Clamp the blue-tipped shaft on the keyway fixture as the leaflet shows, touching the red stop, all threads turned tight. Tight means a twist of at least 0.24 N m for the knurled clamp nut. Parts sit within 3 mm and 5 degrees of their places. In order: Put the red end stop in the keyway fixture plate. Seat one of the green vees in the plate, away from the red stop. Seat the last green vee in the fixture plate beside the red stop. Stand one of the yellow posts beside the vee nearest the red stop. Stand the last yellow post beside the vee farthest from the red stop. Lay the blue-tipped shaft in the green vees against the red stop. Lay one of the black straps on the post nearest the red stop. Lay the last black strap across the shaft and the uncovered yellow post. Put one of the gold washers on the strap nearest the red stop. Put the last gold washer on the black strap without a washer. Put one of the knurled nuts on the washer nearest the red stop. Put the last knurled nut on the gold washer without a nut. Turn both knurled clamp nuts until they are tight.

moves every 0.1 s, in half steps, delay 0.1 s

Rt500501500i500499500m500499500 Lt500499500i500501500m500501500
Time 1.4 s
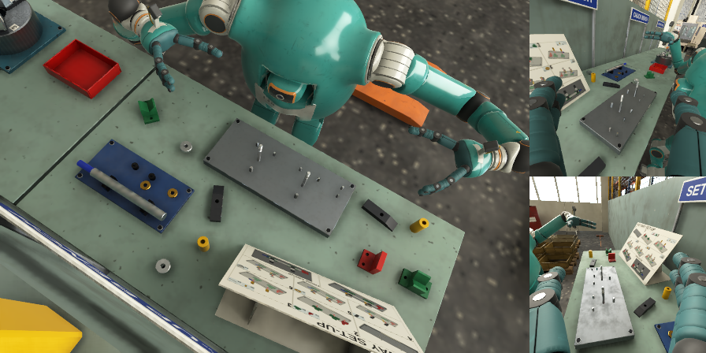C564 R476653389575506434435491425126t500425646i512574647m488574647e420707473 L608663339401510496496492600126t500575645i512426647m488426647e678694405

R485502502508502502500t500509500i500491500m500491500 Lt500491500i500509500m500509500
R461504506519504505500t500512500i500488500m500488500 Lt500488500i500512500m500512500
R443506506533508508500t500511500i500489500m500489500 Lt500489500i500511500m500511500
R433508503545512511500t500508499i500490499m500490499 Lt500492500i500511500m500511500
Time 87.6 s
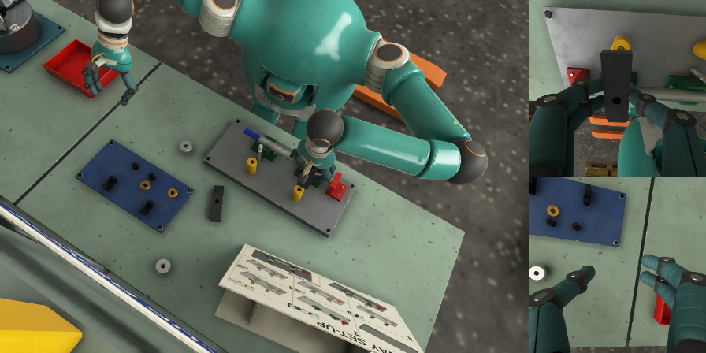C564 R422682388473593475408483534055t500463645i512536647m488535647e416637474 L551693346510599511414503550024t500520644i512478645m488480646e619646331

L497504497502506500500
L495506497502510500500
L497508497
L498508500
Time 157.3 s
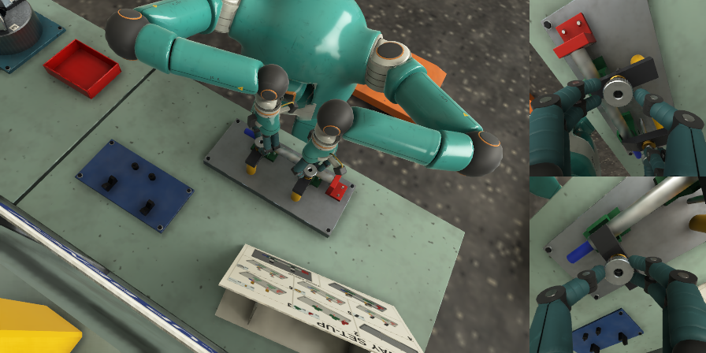C564 R520696367500600500527500404027t500478645i512521646m488521646e448629387 L551695347500600501428501430040t500529645i512472646m488472647e625641334

R500500498500622500500 L500498498498386500500
R500500498500620500500 L500504498500388500500
R500500498500620500500t500524490i500483494m500480493 L500500498500386500500e502484507
R500500498500618500500t500518493i500487496m500485495e507470514 L500500500500388500500
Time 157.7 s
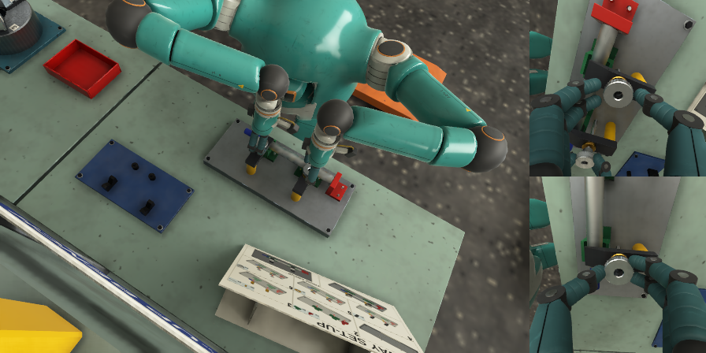C564 R520696367500600500443500418027t500478645i512521646m488522646e450623389 L552695347500600500503500400040t500529645i512472646m488472647e625638335

R500500500500620500500t500520493i500486496m500484495 L500500502500386500500
R500500500500620500500t500519493i500487496e512464516 L500498500500386500500
R500500500500612500500 L500500500500394498500
R500500502500572500500m500485495 L500500500500432500500
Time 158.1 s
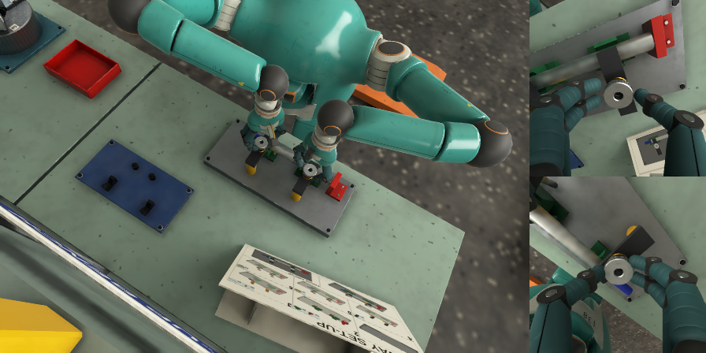C564 R520696367500600500400500490027t500477645i512521646m488522646e452616392 L551695347500600500575500434040t500529645i512472646m488472647e625635336

R500500502500526500500 L500502500500476500500
hold
Rt500522491i500484494m500482494
Rt500517494i500487496m500486496 Lt500496500i500503500m500504500
R500500502500496500500t500506498i500496499m500495499 L500498500500506500500t500495500i500504500m500505500
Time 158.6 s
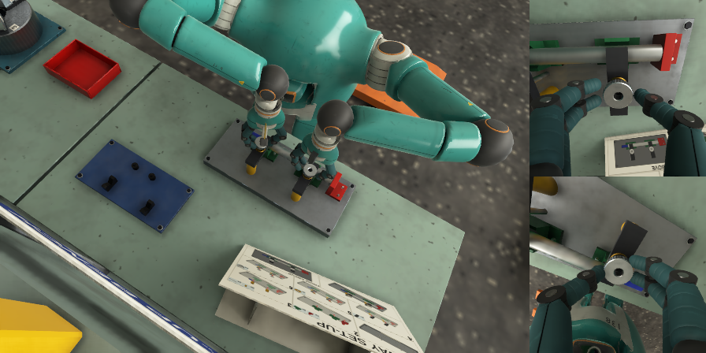C564 R520696367500600500400500502027t500477645i512521646m488522646e453616392 L551695347500600500582500442040t500529645i512472646m488472647e625635336

R500500502500490500500t500499500i500501500m500501500 L500500500500510500500t500495500m500505500
R500500502500488500500t500498500i500502500m500502500 L500500502500512500500t500501500i500504500m500505500
R500502500500480500500t500497500i500503500m500503500 L500500502500520500500t500501500i500504501
R500502500500444500500t500497500i500503500m500504500 L500500502500556500500t500493498i500503499m500504499
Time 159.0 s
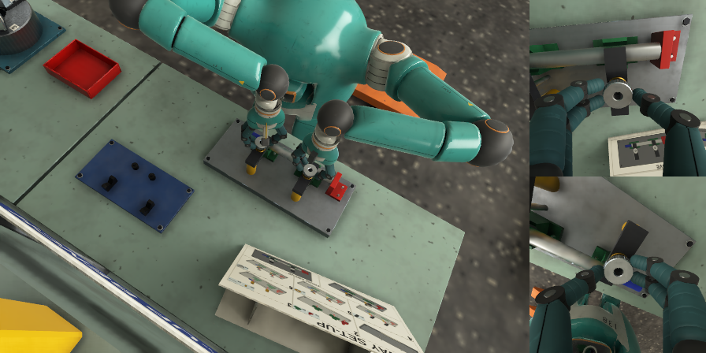C564 R520696367500600500400500495032t500475645i512524646m488524647e452616392 L552695347500600500577500436032t500527646i512477646m488478647e625635336

R500500500500404500500i500503500e488524491 L500500500500596500500t500480493i500511496m500512496e499508498
R500500500500384500500i500503500 L500500500500616500500t500477492i500512495m500514495
R498498500500380500500t500499500 L498500500500620500500t500477491i500513495m500516494
R498498500500380500500t500499500m500501500e488530489 L498498501502622500500t500476490i500514495m500518493e499512496
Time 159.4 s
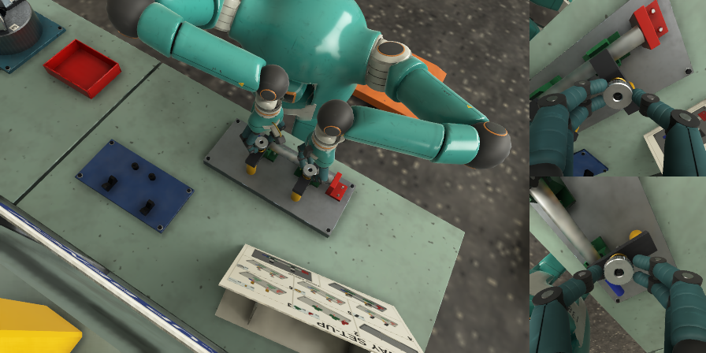C564 R520696367500600500426500432038t500472645i512527646m488527647e450623389 L552695347500600500519500402027t500524645i512480645m488479646e625638335

R500500498500380500500 L498498501502620500500t500474489i500516494m500520492
R500500500500380500500 L499498504500622502500t500472487i500518493m500521491
R500500500500382500500e490526491 L499498504500620502500t500471487i500519493m500522491
R500500500500380500500 L499498504500622500500t500472487i500518493
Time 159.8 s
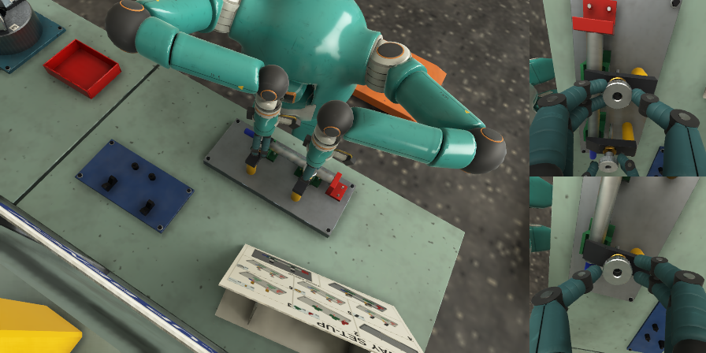C564 R520696366500600500505500400039t500472645i512528646m488528647e448629387 L552696346500600500436499423027t500523645i512480645m488480646e625641334

R501500502500380500500 L499498504500622500500m500521492e497512497
R500502502500380500500 L500498502502622500500
R498500500500380500500e496524491 L500498502502620500500
R500500500500380500500 L500498502500620500500
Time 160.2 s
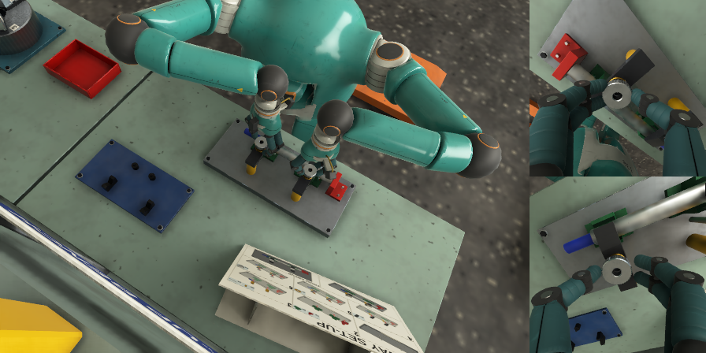C564 R520696367501600500580500440039t500471645i512528646m488528647e447635385 L551696346500600500400500501026t500523645i512480645m488479646e624645333

R500500500500380500500 L501498502500620500500e495512497
R500502502500380500500 L501498502500620500500
R500500500498380500500e501518494 L501498502500620500500
R502500500498380500500 L501498502500622500500
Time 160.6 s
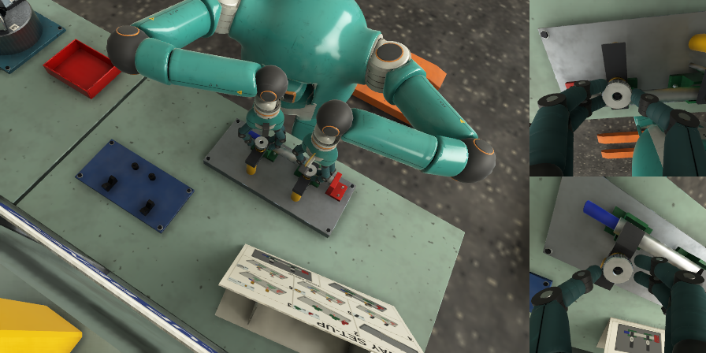C564 R520696367501600500597499524039t500471645i512528646m488528647e446640383 L551696347500600500437500578026t500523645i512480645m488479646e623648332

R502498500500380502500 L502498500502622500500e499512498
R500500500500380502500 L502498500502622500500
R500500500500380500500 L502498500500620500500
R500500500500380500500 L500498500500620500500
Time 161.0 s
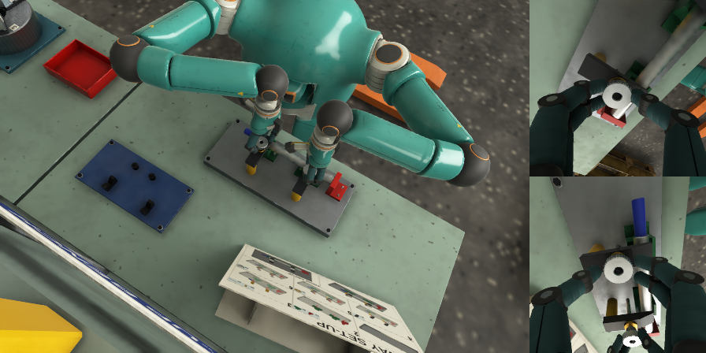C564 R520696367500600500543500590039t500471645i512528646m488528647e447646382 L551696347500600500521500598026t500523645i512480645m488479646e623652331

R500500500500380500500e501518496 L500498500500620500500e495512497
R500500500500380500500 L500498500502620500500
R500500500500380500500 L500498500500622500500
R500500500498380500500 L500498498500622500500e497516497
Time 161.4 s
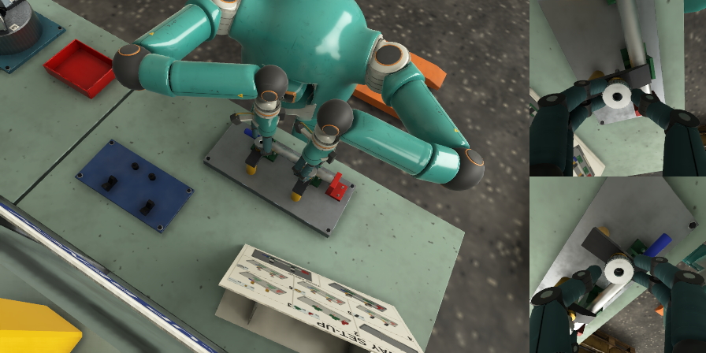C564 R520696367500600500457500591039t500471645i512528646m488528647e447650381 L552696347500600500589500546026t500523645i512480645m488479646e622656330

R500500500498388500500 L499498498500614500500
R500500502500428500500 L498498500500572500500
hold
R500500500500496500500 L498498500500504500500
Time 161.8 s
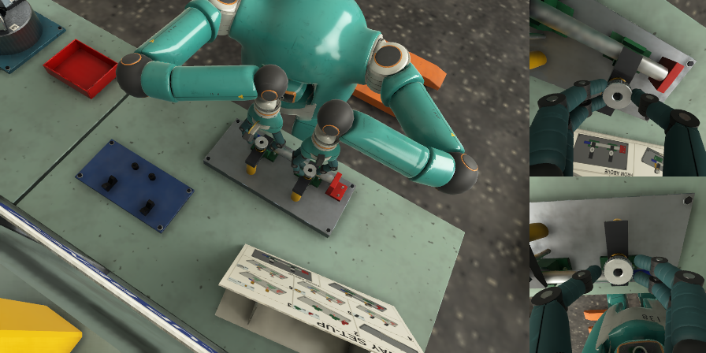C564 R520696367500600500412500547039t500471645i512528646m488528647e447654380 L552696347500600500598500483026t500523645i512480645m488479646e621658330

hold
Rt500504500i500496500m500496500 Lt500479492i500514496m500517494
R500500500500506500500i500495500m500495500 L498498500500494500500t500493498i500505499m500506499
R500500500500510500500t500504500m500495500 L498498500500490500500t500501500i500499500m500499500
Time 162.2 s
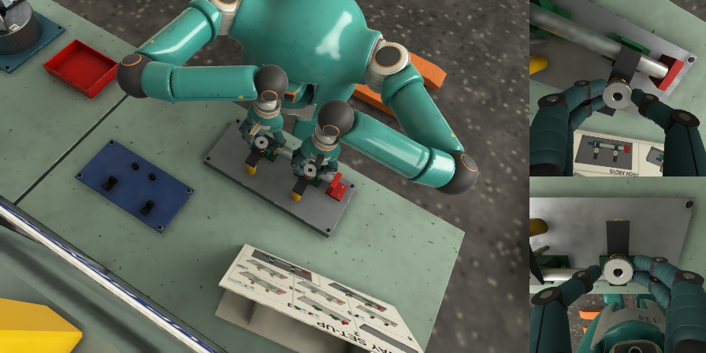C564 R520696367500600500412500547036t500473645i512526646m488526647e447654380 L552696347500600500598500482027t500523645i512480646m488479646e621658330

R500500500500512500500t500504500i500495500m500495500 L498498500500488500500t500502500i500498500m500498500
R500500500500518500500t500506499i500496499m500495499e500488502 L498498500500478500500t500502500i500497500m500497500
R500500500500556500500t500519493i500487495m500486495 L500500500500442500500t500502500i500497500m500497500
R500500500500596500500t500529486i500478491m500477490 L500500500500404500500e505482503
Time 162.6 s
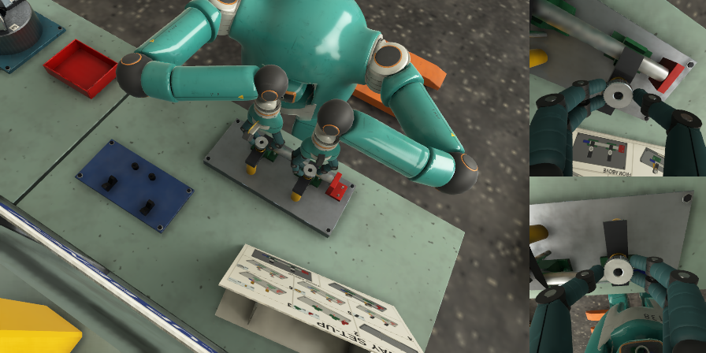C564 R520696367500600500419500559030t500476645i512522646m488523647e447652380 L551696347500600500600500497033t500527645i512477646m488476647e621657330

R500500500500616500500t500529486i500478491m500476490 L500500500500384500500
R500500500500620500500i500478492m500476491 L500500500500378500500i500498500m500497500
R500498500500620500500t500528487 L502500500500378500500i500497500e507482504
R500498500500620500500 L502500500500380500500t500501500
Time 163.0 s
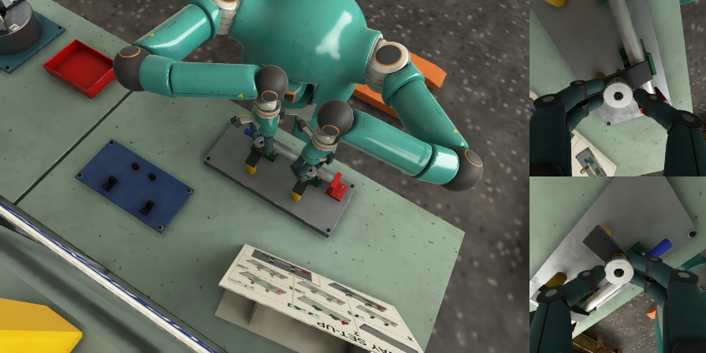C564 R520696367500600500489500599027t500478644i512521646m488522646e447648381 L551696347500600500569500573037t500528645i512475646m488474647e623653331

R502498500500620500500e500472506 L500500502500380500500i500498501
R502498500500620498500 L500500502500380500500
R502498500500620498500 L502500500500378500500e507476506
R502500500500620500500m500477491 L502500500500378500500
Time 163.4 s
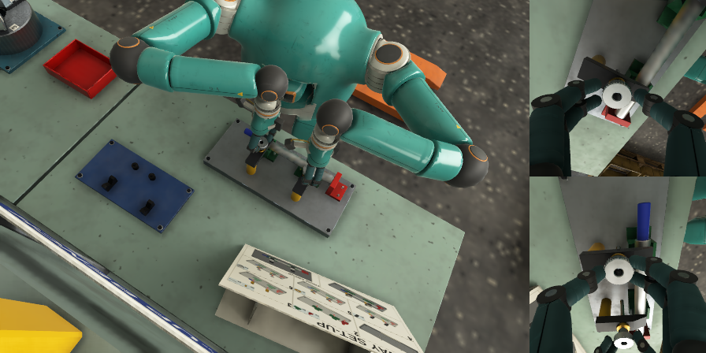C564 R519696367500600500570500571026t500478644i512521646m488521646e446643383 L551696347500600500487500599039t500529645i512472647m488472647e623649331

R502500499500620500500t500527487i500479492e504470507 L500500500500380500500
R502498499500620500500t500527488m500478492 L500500500500380500500
R502500499500620500500 L500500498500378500500
R502500499500620500500 L502500499500380500500
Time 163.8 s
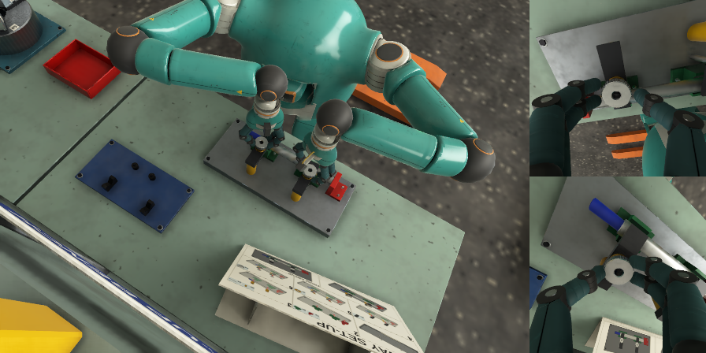C564 R519696367500600500600500491027t500478644i512521646m488521646e447637384 L551696347500600500415500552039t500529645i512472647m488472647e624646332

R502498499500620500500e504470509 L500500500500380500500e503482505
R503500497500620500500 L500500500500380500500
R503500497500622500500 L500500500500378500500
R501500496500620500500e505470512 L500500500500378500500e501480502
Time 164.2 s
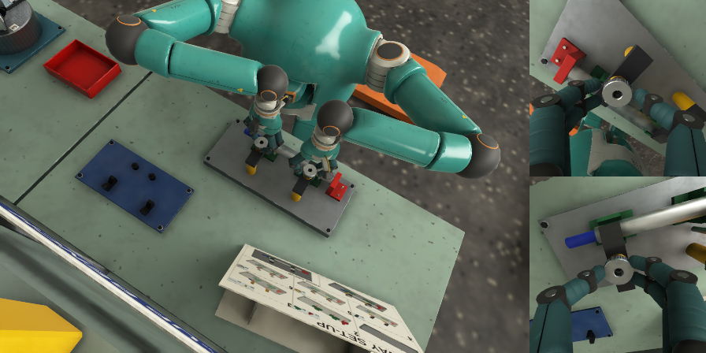C564 R520696367500600500557500418027t500477645i512521646m488521646e447632386 L551696347500600500406500467039t500529645i512472647m488472647e625643333

R501500496500620500500 L502500499500380498500
R500500498498622500500t500527488i500481493m500479492 L502500499499378498500
R500500498500620500500e510470511 L500500500498378500500
R500500498500620500500 L498500500500380500500
